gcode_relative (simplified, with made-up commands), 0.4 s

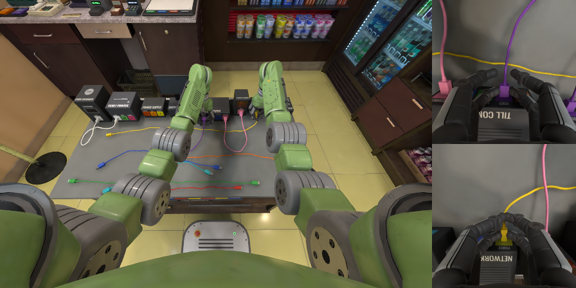R 665 -220 44, -2 0 -100, -5 100 0, 0, tips 18 -3 146, 18 6 147, -18 10 146, -18 -11 146. L 632 61 44, -5 0 -100, -5 100 1, 20, tips 18 18 146, 18 -18 146, -18 -13 146, -18 15 146. Base. Head 0 58. Camera 96 -1 671, 53 0 -85, 0 -100 0

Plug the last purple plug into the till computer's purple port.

T1 G91 G1 X3.5 Y-0.7 Z0.9
T2 G91 G1 X4.2 Y0.0 Z1.0 A0.0 B0.0 C0.0 S20.0
